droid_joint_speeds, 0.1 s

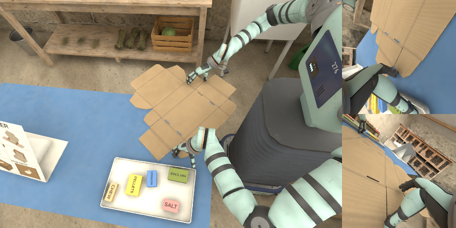R joints 15 55 -43 107 25 -30 50, 446 -225 809, 23 18 -96, 89 37 29, 81, tips 12 -11 103, 18 89 104, 4 89 105. L joints 50 49 -70 103 56 -86 55, 466 215 827, -2 51 -86, -82 49 31, 81, tips 13 11 103, 17 -90 104, 4 -89 106. Torso joints 301. Base. Camera 440 425 1616, 13 -47 -87, -99 -14 -7

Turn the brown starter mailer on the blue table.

[0.06, 0.07, 0.04, -0.20, 0.09, 0.11, 0.00, 0.00, 0.000, 0.000, 0.000, 0.000, 0.000, 0.000, 0.000, 0.000, 0.000, -0.26, 0.37, -0.13, 0.79, -0.19, 0.21, -0.35, 0.00, 0.000, 0.000, 0.000, 0.000, 0.000, 0.000, 0.000, 0.000, 0.000, 0.000, 0.000, 0.000, 0.00]
